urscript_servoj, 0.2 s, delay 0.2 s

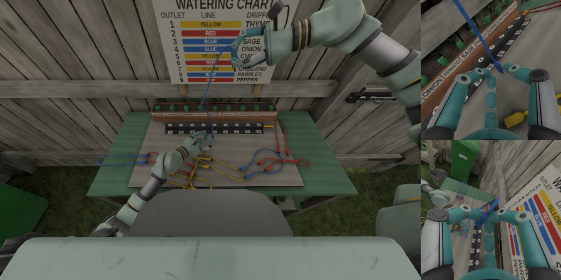R joints 92 49 -72 102 -69 55 -136, 531 -63 456, 20 90 -38, 98 -21 1, 7, tips 0 -24 131, 5 -1 132, -5 -1 131. L joints 10 17 -29 106 -158 36 -109, 540 21 74, 74 -62 -26, -63 -78 3, 17, tips 0 34 146, 8 -4 147, -7 -3 146. Torso joints 428. Base. Head 0 53. Camera 99 -1 635, 60 0 -80, 0 -100 0
servoj([1.6121, 0.8478, -1.2558, 1.7763, -1.2023, 0.9534, -2.3667]) # right
rq_move(242) # right
set_thumb([0.000, -0.024, 0.131]) # right
set_index([0.005, -0.001, 0.132]) # right
set_middle([-0.005, -0.001, 0.131]) # right
servoj([0.1699, 0.2978, -0.5103, 1.8564, -2.7492, 0.6333, -1.9009]) # left
rq_move(224) # left
set_thumb([0.000, 0.034, 0.146]) # left
set_index([0.008, -0.004, 0.147]) # left
set_middle([-0.007, -0.003, 0.146]) # left
set_torso([0.428])
set_base([0.000, 0.000, 0.0000])
set_head([-0.0016, 0.9207])

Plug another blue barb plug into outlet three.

servoj([1.6123, 0.8484, -1.2556, 1.7778, -1.2023, 0.9525, -2.3654]) # right
rq_move(218) # right
set_thumb([0.000, -0.011, 0.123]) # right
set_index([-0.020, -0.011, 0.105]) # right
set_middle([0.019, -0.011, 0.106]) # right
servoj([0.2220, 0.2472, -0.5337, 1.7618, -2.7489, 0.6122, -1.9097]) # left
rq_move(226) # left
set_index([0.007, -0.004, 0.146]) # left
set_middle([-0.006, -0.003, 0.145]) # left
set_base([0.000, 0.000, 0.0004])
set_head([-0.0004, 0.9202])
